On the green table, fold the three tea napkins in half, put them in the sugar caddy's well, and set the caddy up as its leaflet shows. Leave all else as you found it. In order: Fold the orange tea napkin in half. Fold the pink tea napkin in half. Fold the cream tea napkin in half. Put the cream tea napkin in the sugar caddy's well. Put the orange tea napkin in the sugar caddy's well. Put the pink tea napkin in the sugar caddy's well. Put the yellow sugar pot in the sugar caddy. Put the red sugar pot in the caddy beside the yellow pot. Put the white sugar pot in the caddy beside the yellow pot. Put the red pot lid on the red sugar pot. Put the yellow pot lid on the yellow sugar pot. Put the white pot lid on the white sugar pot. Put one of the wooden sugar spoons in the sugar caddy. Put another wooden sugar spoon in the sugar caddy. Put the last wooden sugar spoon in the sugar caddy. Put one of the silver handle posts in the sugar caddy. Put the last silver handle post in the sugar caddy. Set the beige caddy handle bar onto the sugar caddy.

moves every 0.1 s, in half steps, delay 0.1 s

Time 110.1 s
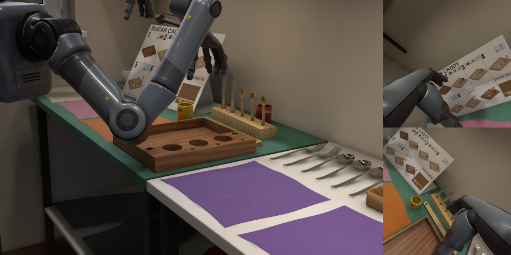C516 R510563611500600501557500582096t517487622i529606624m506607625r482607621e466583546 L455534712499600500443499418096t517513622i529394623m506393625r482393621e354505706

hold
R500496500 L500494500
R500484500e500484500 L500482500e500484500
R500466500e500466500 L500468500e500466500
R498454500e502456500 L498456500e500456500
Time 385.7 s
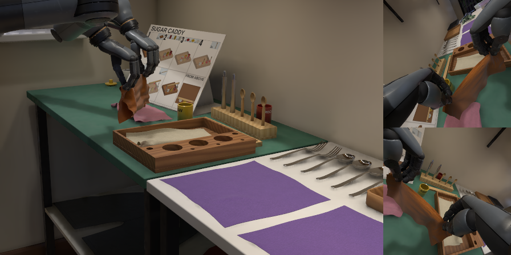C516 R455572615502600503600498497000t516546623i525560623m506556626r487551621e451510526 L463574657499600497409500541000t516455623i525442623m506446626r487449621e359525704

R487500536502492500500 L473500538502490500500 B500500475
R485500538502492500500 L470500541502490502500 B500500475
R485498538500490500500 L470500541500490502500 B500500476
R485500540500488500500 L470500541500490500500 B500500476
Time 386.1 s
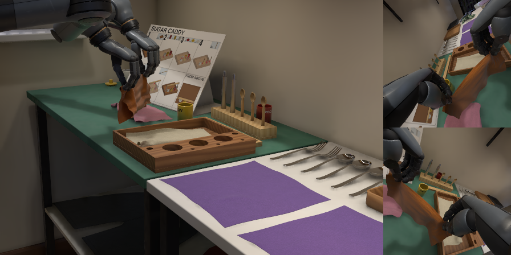C516 R456572615502600503600499496000t516546623i525560623m506556626r487551621e447510525 L464574657498600498409499541000t516455623i525442623m506446626r487449621e360520704

R485500540500490500500 L470500541500490500500 B500500476
R485500538500490500500 L470500541500492500500 B500500476
R485498536502490500500 L472500540500492500500 B500500477
R485498536502490500500 L472500540500490500500 B500500477
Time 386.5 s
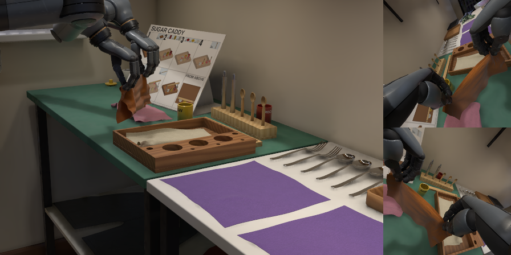C516 R455572615501600502600499497000t516546623i525560623m506556626r487551621e443511525 L463574657498600497409500541000t516455623i525442623m506446626r487449621e360513703

R485500536500492500500e499496530 L472500540500490500500 B500500478
R485500536500492500500e499496528 L473500538500490500500 B500500479
R488500534500490498500e499500526 L473500538500492502500 B500500480
R488500534500490498500e499502526 L473500536500492502500 B500500480
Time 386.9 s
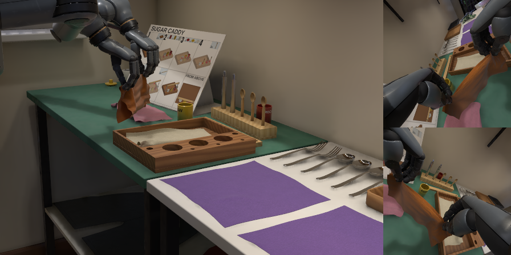C516 R455572616501600503600499497000t516546623i525560623m506556626r487551621e440510524 L463574658498600497408500540000t516455623i525442623m506446626r487449621e360504700

R488500530500492500500e498498524 L475500534500492500500 B500500481
R486500530502492500500 L476500532500492500500 B500500483
R489498528502492500500 L476500530500492500500 B500500484
R489498528500492500500 L478498531500494500500 B500500485
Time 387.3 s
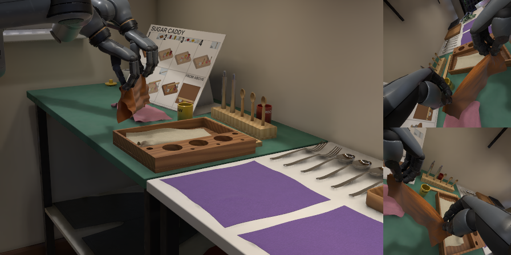C516 R455572616502600503600498498000t516546623i525560623m506556626r487551621e437511524 L462574658498600497408499539000t516455623i525442623m506446626r487449621e361496696

R489500524500494500500 L481500527500494500500 B500500486
R490500523500494500500 L484500523500494500500 B500500488
R492500521500494500500 L484500523502494500500 B500500490
R492500519500496500500 L484498521502496500500 B500500491
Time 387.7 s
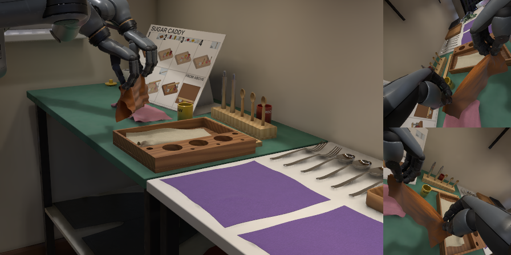C516 R455572617502600503600498499000t516546623i525560623m506556626r487551621e435511525 L462574659498600497408500539000t516455623i525442623m506446626r487449621e361491692

R493500517500496500500 L485500518500496500500 B500500493
R493500515 L489500514500496500500 B500500494
R496500511502498500500 L492500513500498500500 B500500496
R497500508502498500500 L492500509500498500500
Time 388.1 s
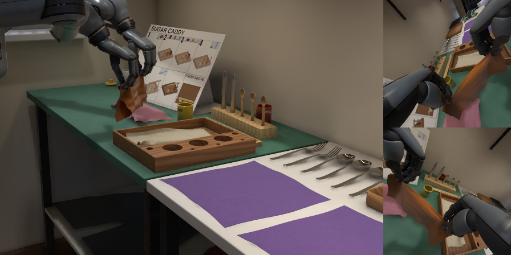C516 R454572619501600503600499500000t516546623i525560623m506556626r487551621e433511526 L461574661498600498407499538000t516455623i525442623m506446626r487449621e360487690

R497500506500498500500 L495500507
R497500506 L495500507500498500500
R497500506500498500500
L498500502
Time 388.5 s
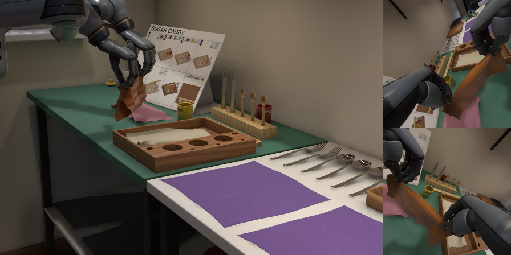C516 R454572620501600503600499501000t516546623i525560623m506556626r487551621e433512527 L460574662499600497407500537000t516455623i525442623m506446626r487449621e360486689

hold
hold
hold
hold
hold
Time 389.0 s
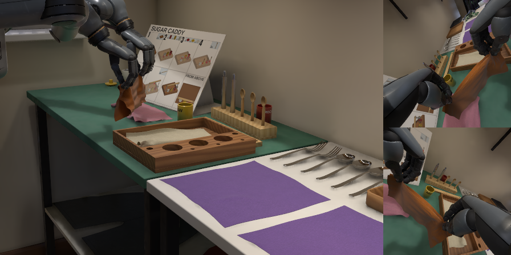C516 R453572620501600503600499501000t516546623i525560623m506556626r487551621e433512527 L460574662499600497407500536000t516455623i525442623m506446626r487449621e359486689

hold
hold
hold
R500500498500504500500 L503500494500504500500
R499500496500508500500 L510500490500508500500
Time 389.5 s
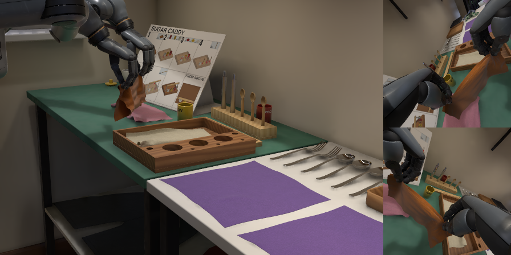C516 R453572620501600503600499501000t516546623i525560623m506556626r487551621e433512527 L460574662499600497407500537000t516455623i525442623m506446626r487449621e359486689

R499500494500514500500 L520500481500514500500
R500500490500522498500 L527500473500522500500
R500500488500526498500 L532500467500526500500
R500500488500528500500 L535502464500528502500
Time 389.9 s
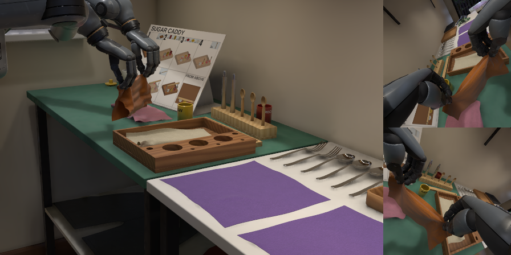C516 R453572618502600503599498488000t516546623i525560623m506556626r487551621e433512528 L464574657498600497413500548000t516455623i525442623m506446626r487449621e363491692

R500502488500528500500 L535502464500528500500
R500502488500528498500e497498514 L535500466500528500500
R499502486500528498500e495484515 L535500466500528500500
R499500486500528500500e493472517 L535500464498528500500
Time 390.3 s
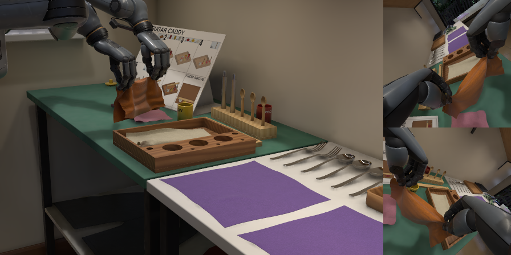C516 R453573615503600503595498467000t516547623i525560623m506556626r487551621e432513531 L472574650497600498425499566000t516455623i525442623m506445626r487449621e374501696

R501500486500528500500e490466519 L533500463500528500500
R500500488500528498500e490470519 L535500466500528500500
R500500488500528498500e493482517 L535500466500526500500
R501500486500528500500e493484515 L535502464500526500500
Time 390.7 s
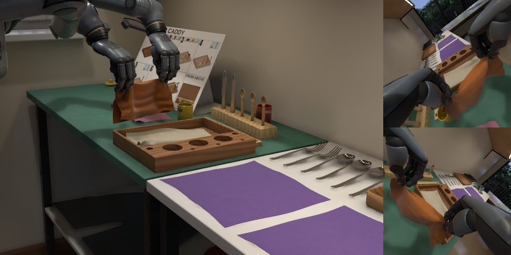C516 R453573613504600503586498448000t516547623i525560623m506556626r487551621e431507535 L480575642496600498440499580000t516454623i525442623m506445627r487449621e386512696

R501502486500526500500e491476517 L533502465500526500500
R498502487500524500500e489472518 L530500469500524500500
R499500492500518500500e489476514 L520500477500518500500
R499498496500510500500e492482511 L513500486500512500500
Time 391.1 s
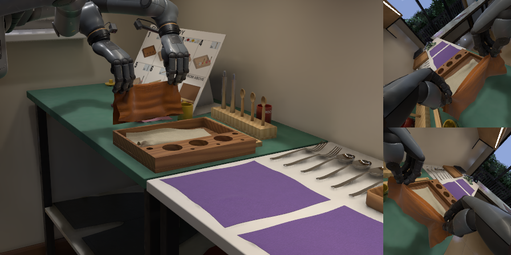C516 R453573610505600503574498433000t516547623i525560623m506556626r487551621e429502538 L486575635495600498456499590000t516454623i525442623m506445627r487449621e398521693

hold
R500500498500502500500
hold
hold
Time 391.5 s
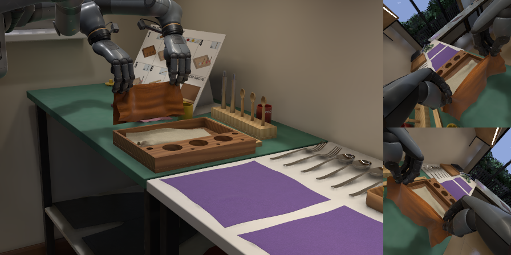C516 R453573610505600503572498430000t516547623i525560623m506556626r487551621e428500539 L487575634495600499459499591000t516454623i525442623m506445627r487449621e401522692

hold
hold
L500500498
L501498496
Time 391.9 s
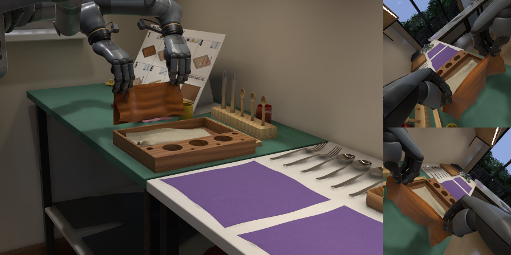C516 R453573610505600503572498430000t516547623i525560623m506556626r487551621e428500539 L488575634495600499459499591000t516454623i525442623m506445627r487449621e401522692

hold
hold
hold
hold
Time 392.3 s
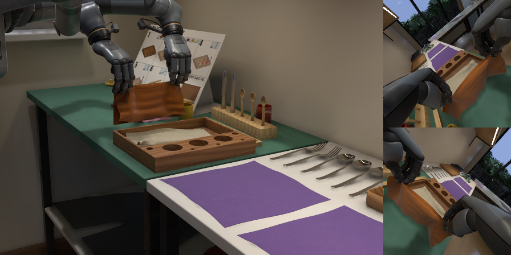C516 R453573610505600503572498430000t516547623i525560623m506556626r487551621e428500539 L488575634495600499459499591000t516454623i525442623m506445627r487449621e401522692

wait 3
R498504500 L500506500
R498510500500502500500 L500514498500502500500
R498522500502504502500 L503524494502506502500
R500532500502506502500 L505530493504506503500
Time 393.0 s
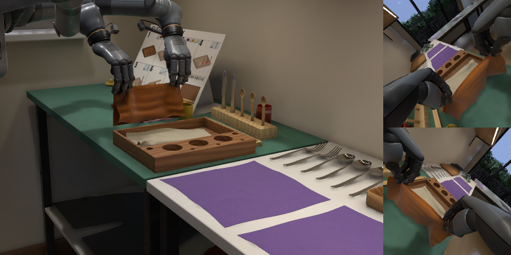C516 R453574610505600503571498430000t516547623i525560623m506556626r487551621e428500539 L488576633495600499460499592000t516454623i525442623m506445627r487449621e401523691

R500536498502506502500 L508534491504506501500
R501534496502506502500 L506536489504506501500
R506528491504506503500 L509532485504506501500
R513524484 L516524481
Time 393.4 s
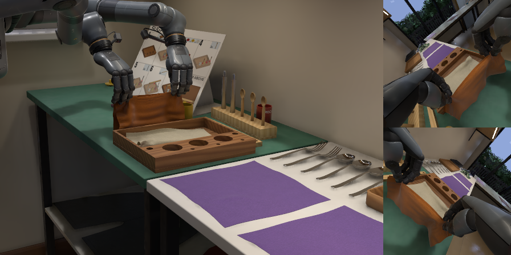C516 R453582609503600504568501427000t516547623i525560623m506556626r487551621e429505540 L489584632494600501464496593000t516454623i525442623m506445627r487449621e405527689

R520518477504502503500 L521516473502502500500
R523512472 L525514472504502501500
R524510470504500503500 L526510470504500501500
R524510468 L526508468504500501500
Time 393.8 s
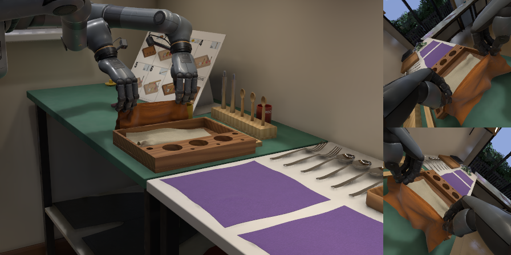C516 R457586605501600506567504426000t516547623i525560623m506556626r487551621e430507536 L493588627493600504466494594000t516454623i525442623m506445627r487449621e411531685

R524510468504500503500e505496472 L526508468504500501500
R524508470 L526508468504500501500
R526508470504500503500 L526508468504500501500
R524508468 L524508470504500501500
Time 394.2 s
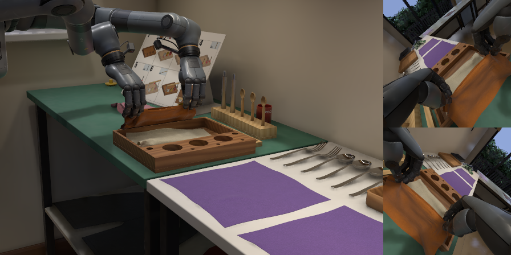C516 R463588599500600508567506426000t516547623i525560623m506556626r487551621e432506530 L499590620492599507466491594000t516454623i525442623m506445627r487449621e418533679

R524508468503500505500 L524506468504500501500
R524508468 L524508468504500501500
R524510468504500503500 L524510468504500501500
R522514469504500503500 L522514467504500501500e525502464
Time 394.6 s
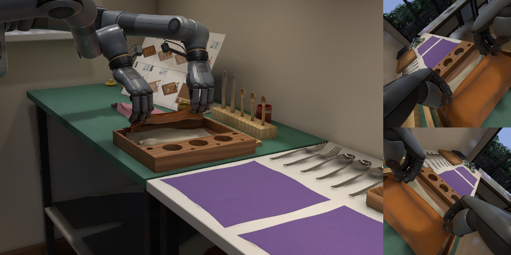C516 R468590592497599511567510426000t516547623i525560623m506556626r487551621e433507523 L504592613490599510466488593000t516454623i525442623m506445627r487449621e424535671

R520516467504500503500 L522514467504500499500e525498464
R518514467504500503500 L520514467504500499500
R518514469504500503500 L518514469504500501500
R516514470504500503500 L518514471504500501500
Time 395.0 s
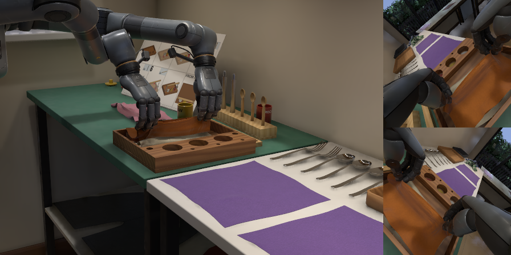C516 R473593585495599513567513426000t516547623i525560624m506556626r487551621e433508516 L509595606490599513466484593000t516454623i525442623m506445627r487449621e429535663

R512510478 L514510478
R506506487 L508506487502500500500
R503504494500500502500
L500500500
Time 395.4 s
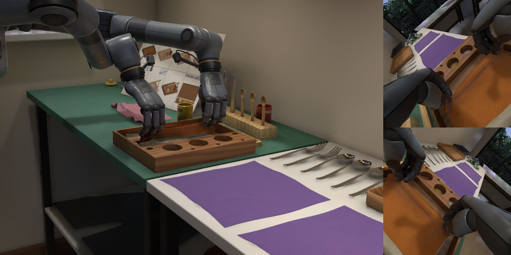C516 R476595580494599515566515427000t516547623i525560624m506556626r487551621e433510512 L512597602489598515466482592000t516454623i525442623m506445627r487449621e433536656

hold
hold
hold
R500500498 L500500498
R500502498 L503502496
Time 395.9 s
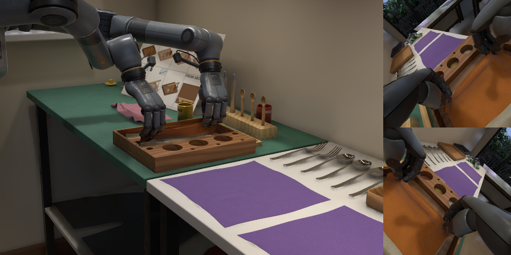C516 R476595580493599515566516427000t516547623i525560624m506556626r487551621e433510512 L512598602489598515466482592000t516454623i525442623m506445627r487449621e433536656

R503506494500502500500 L503504492
R503506492 L506506491
R503506492 L506508491
R505508493 L503508492
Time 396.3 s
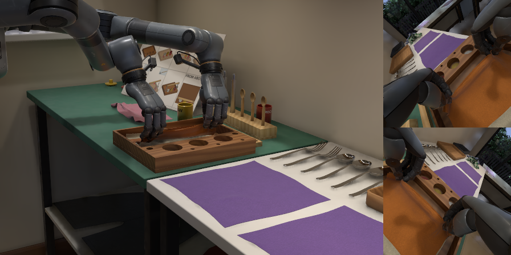C516 R477596579493599515566516426000t516547623i525560624m506556626r487551621e433510512 L512598601489598515466482592000t516454623i525442623m506445627r487449621e433537655

R505508493 L503506494
R503506492 L505506493
R503508492 L506508491
R503510492 L503508492
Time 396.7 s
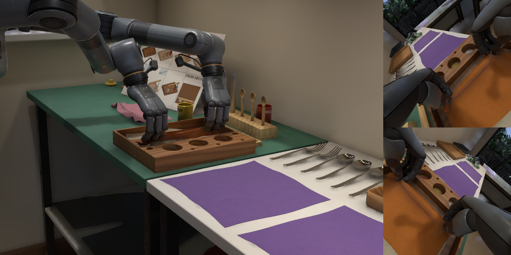C516 R478598577493599515566516426000t516547623i525560624m506556626r487551621e433511511 L514600599489598515466482592000t516454623i525442623m506445627r487449621e434538652

R503510492 L503508494
R503508494 L503508494
R501506496e500496502 L503506496
R500504498 L502504498
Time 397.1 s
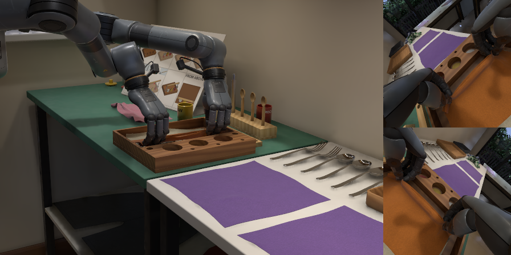C516 R479600576493599515566516426000t516547623i525560624m506556626r487551621e433513510 L515602597489598515466482592000t516454623i525442623m506445627r487449621e435538650

L500502498
hold
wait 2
Rt506534480 L500500502t507465479
R498498500500500498500t504525487i499485495m500488494r500502500 L497500504t505474486i499512496m500513493r500498500
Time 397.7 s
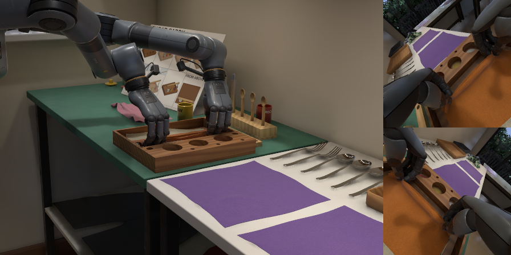C516 R479600576493599515566516426000t516547623i525560624m506556626r487551621e433512510 L515603597489598515466482592000t516454623i525442623m506445627r487449621e435539649

R498498502t502506497i499491499m500495497r500504500 L497498504498500500500t503492496i499507499m500505496r500496500
Rt500488501i500500501m500504498r499508500 L497498504t501511500i500497501m500495498r499492500
R499498504t500490501i500496500m500501498r500504500 L499498504t501508501i500502502m500499498r500496500
R499496504498500498500t500484501i500503500m500507499r499507500 L499498504498500500500t501513501i500496502m500494499r499493500
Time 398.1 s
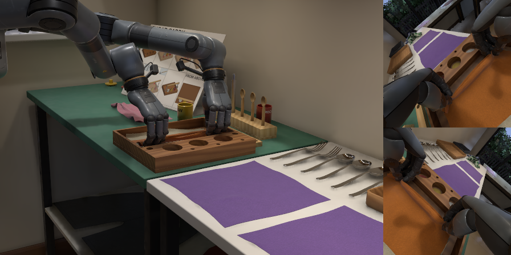C516 R479600576494599515566515426000t517544623i525559625m506556625r487555621e433512510 L514602597489598514466483593000t516457623i524443624m506444625r487445621e434539651

R498494502t500494500i500501500m500502500r500502500 L497492504t500507501i500498501m500497500r500497500
R498480502496500497500t500493500i501506500m500507500r499507500 L495480503496502499500t500509500i501493499m500492500r499492500
R497464504495500495500t500498500i500503500m500502500r500503500 L495464505492500497500t500501500i500499499m500499500r500499500
R494456509493498493500t500494500i501507500m500506500r499507500 L492458513491498496500t500505500i501494500m500495500r500495500
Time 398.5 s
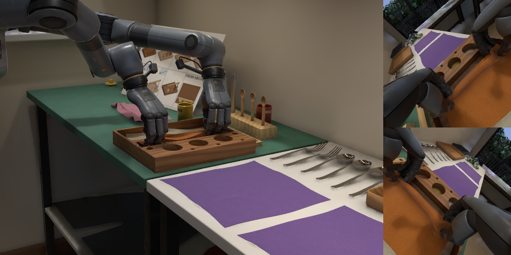C516 R478599576495599514566514426011t517532623i525560625m506561624r486560621e433511511 L514601598489599513466484593012t517468624i525440625m506440625r486440621e434538652

R490458512493494495500t500498500i500503500m500502500r500502500 L487456518492496497500t500501500i500498500m500498500r500498500
R487460516493492495500t500496500i500504500m500504500r500504500 L481460525492492497500t500505500i501495500m500495500r500495500e478484551
R487462518495492495500 L478462531492490497500t500501500i500499500m500499500r500498500e473482556
R484464519495490495500t500497500i500503500m500503500r500503500 L474466532492490499500t500504500i500496500m500497500r500497500
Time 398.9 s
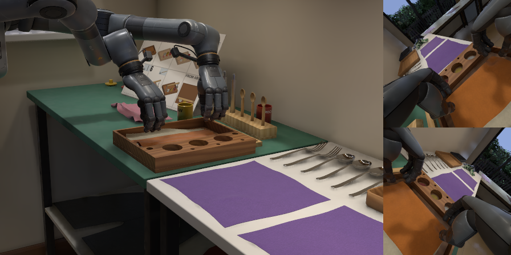C516 R477589579500600508569506428022t517528623i525566624m506566624r486566621e432506513 L512591602493600506463491593021t517472624i525435625m506434625r486434621e430536662

R484464519495490495500t500497500m500502500r500502500e494472513 L476466532492492499500t500502500i500498500
R487466518495490495500i500502500m500502500r500502500 L476466530494492499500t500503500i500497500m500497500r500497500
R487470516495492495500 L479468527494492499500
R490478512496494497500 L484478519496494499500r500499500
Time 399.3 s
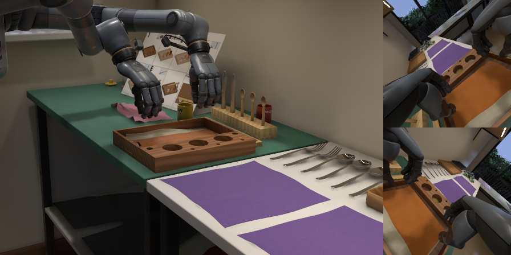C516 R473581583503600505574501433028t517524623i526569625m506569624r485569621e431500515 L506584608494600501457497590028t517475624i526431625m506431625r485431621e423533673

R495484507498496498500 L492484513496496499500
R497492504 L497494506498498500500
hold
L500500500
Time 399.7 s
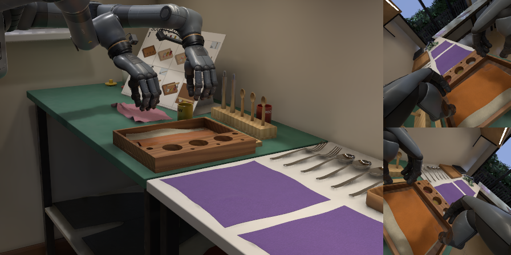C516 R472578585505600503576498435029t517524623i526570625m506570624r485570621e430498516 L504580611495600498454500589030t517476624i526430625m506430625r485430621e419531677

hold
L498498502
R497500506500496500500 L492500511500496500500
R495500515500490500500t500499500m500501500r500501500 L484500523500490500500t500501500i500499500m500499500r500499500
R489500528500482500500 L470498543500482500500
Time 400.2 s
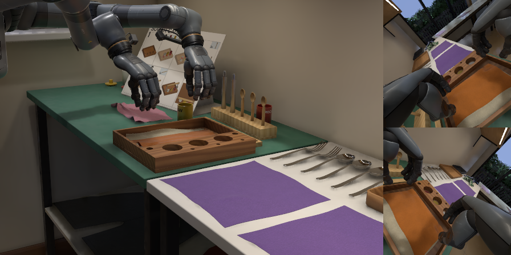C516 R472578585505600503577498436029t517524623i526570625m506570624r485570621e430498516 L504580612495600498453500588030t517476624i526430625m506430625r485430621e419531678

R485500540500476502500i500501500 L454498561500476500500
R481500545500472502500t500499500 L447500569500472500500
R481500545500470500500t500499500i500501500m500501500r500501500 L444500571500470500500t500501500i500499500m500499500r500499500
R481500545500470500500e499496516 L446500573500470500500
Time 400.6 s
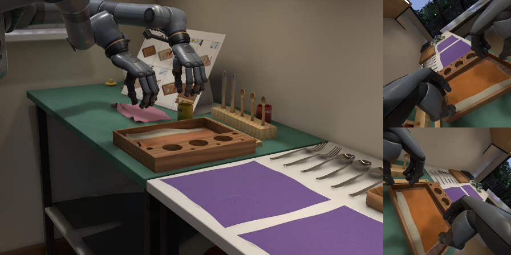C516 R469578593504600504587499450031t517523623i526571625m506571624r485571621e431499519 L495580624496600497438500579032t517477624i526429625m506429625r485429621e406527689

R483500546502470500500t500499500i500501500e499498516 L446500571500470502500t500501500
R483502548502468500500e499500516 L444502571500470502500t500501500
R485502548500468500500t500499500i500501500m500501500r500501500 L445502569500470500500t500501500
R489502551500468500500 L445504569500468500500
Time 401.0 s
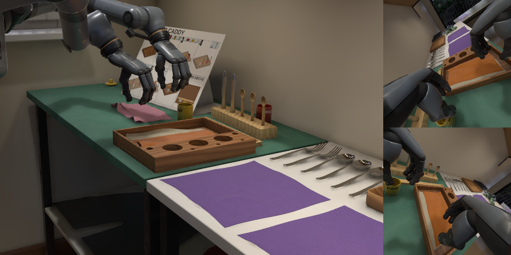C516 R465578603503600505596498472033t517522623i526572625m506572624r485572621e430499523 L483580640496600496422500563033t517478624i526428625m506428625r485428621e388515696

R488506555502468500500 L442506571500466502500
R491510557502466500500 L443510569500466502500
R493512560502464500500t500499500e499510526 L443512567502464500500t500501500i500499500m500499500r500499500
R495512560500464500500 L441512564500464500500
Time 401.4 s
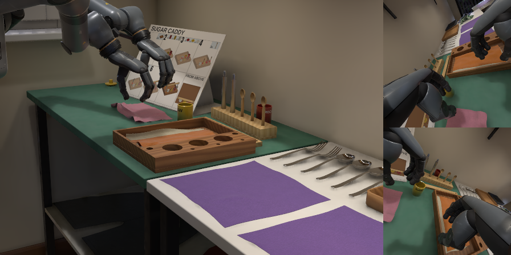C516 R462580615502600505600498496034t517522623i526572625m506572624r485573621e431501527 L471581655497600495409500541034t517478624i526428625m506428625r485428621e371500696

R495512560500464500500i500501500 L439512564500464500500e446446472
R495514562502462502500 L441512564500464500500
R497514562502462500500 L443514565500462502500m500499500r500499500
R497516560500464500500 L446518561500462502500
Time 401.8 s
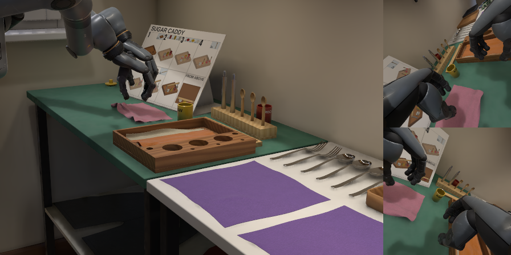C516 R461582627500600505598499520035t516521623i526573625m506572624r485573621e430504534 L459583668499600496402500518035t516479624i526427625m506427625r485427621e360487689

R497522558500464500500e495522538 L451522558502464500500t500502500i500499500m500499500r500499500
R497528558500464498500i500499500e493522537 L455528555502464500500
R500530557498466498500t500501500i500498500m500499500r500499500 L460532552504464501500i500498500m500499500r500499500
R500532555496468497500t501505500 L467534547506464501500m500499500
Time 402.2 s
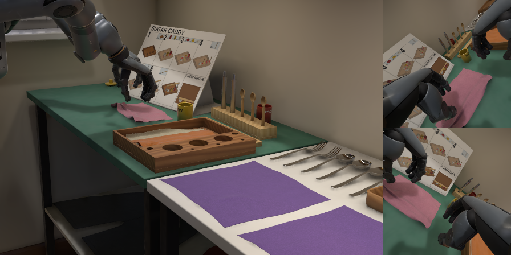C516 R461587642500600504587498550035t516521623i526573625m506572624r485573621e429509541 L447588682500600496401499487037t516480624i526427625m506426625r485426621e350488688

R501532551498470498500t500501500e490540535 L472534542506468501500t500501500m500499500r500499500
R501526537498478498500t500505500i500497500m500498500e493544525 L480526531504476503500
R500516522498486498500t500498500i500499500m500499500e496532509 L486516520502484502500
R500506510i500501500 L494508509
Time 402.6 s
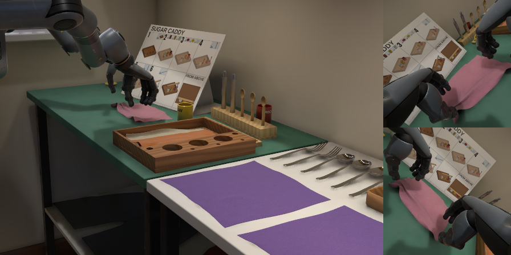C516 R461593652501600501574499567030t517524623i526571625m506571624r485572621e427517549 L441595691499600500407499464040t516481624i526425625m506425625r485425621e346492689

R500502502502498500500i500501500m500501500 L498502502
Rt500499500i500501500
R500500500500500500500
hold
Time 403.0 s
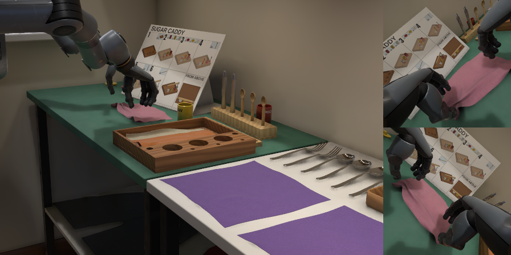C516 R461594653501600502572498569032t517522623i526571625m506571624r485572621e427519550 L440596693499600500408499461040t516481624i526425625m506425625r485425621e346493689

hold
R498502498r500499500 L500504500
R498508498500500502500t500505500i500497500m500499500r500498500e502518498 L500508498t501498500i500502500m500502500r500502500
R498518500498500502500t500502500i500498500m500498500r500498500 L500518498500498502500t501494499i500504499
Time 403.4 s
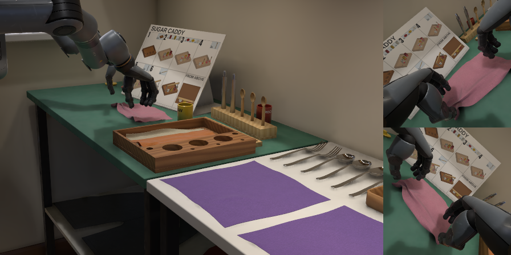C516 R461595653501600501572498569032t517522623i526571625m506571624r485572621e427519550 L440596693499600500408499461040t516481624i526425625m506425625r485425621e346493689

R496524499498500502500t500507499i500496499r500497500 L500526498497498504500t500497500i500503500m500502500r500503500
R496528499498500502500t501516496i499491498m500494499r500498500 L500530498497500504500t500495499i500504499m500502499
R496530499497500504500t500501500i500499500m500499500e497530506 L500532498t501487498i499508499m500504499
R496530499t501507498i500496499m500497499e498540502 L500530498t500498500i500502500m500501500
